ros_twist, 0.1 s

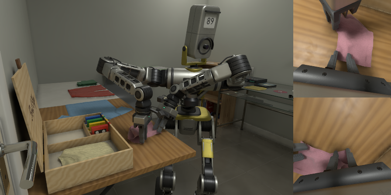R 397 -233 18, -1 -1 -100, 98 -18 0, 25. L 293 -179 23, 31 -43 -85, -81 -58 0, 28. Base. Camera 1157 -111 423, -95 -13 -27, -14 99 1

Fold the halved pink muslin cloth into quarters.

right_twist: {linear: {x: 0.000, y: 0.000, z: 0.000}, angular: {x: 0.00, y: 0.00, z: 0.00}}
right_gripper: {position: 0.025}
left_twist: {linear: {x: 0.000, y: 0.000, z: 0.000}, angular: {x: 0.00, y: 0.00, z: 0.00}}
left_gripper: {position: 0.028}
cmd_vel: {linear: {x: 0.000, y: 0.000}, angular: {z: 0.00}}
